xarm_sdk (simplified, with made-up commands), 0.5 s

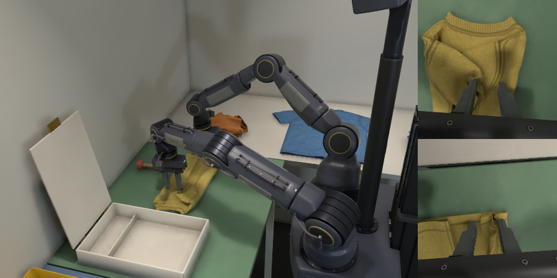R 543 -290 31, -21 0 -98, -98 -1 21, 32. L 611 -61 38, -8 -1 -100, 100 0 -8, 32. Base. Camera 67 1131 984, 28 -82 -50, -95 -30 -3
right.set_servo_cartesian([543.0, -290.4, 31.0, 167.8, 0.1, -89.5])
right.set_gripper_position(248)
left.set_servo_cartesian([610.7, -61.4, 37.7, -175.5, 0.4, 89.8])
left.set_gripper_position(248)
base.move(0.0, 0.0, 0.0)

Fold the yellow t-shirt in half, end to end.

right.set_servo_cartesian([560.4, -290.3, 29.9, 180.0, -0.1, -89.6])
left.set_servo_cartesian([628.4, -61.1, 37.6, -179.9, 0.2, 89.8])
base.move(0.0, -0.1, 0.0)
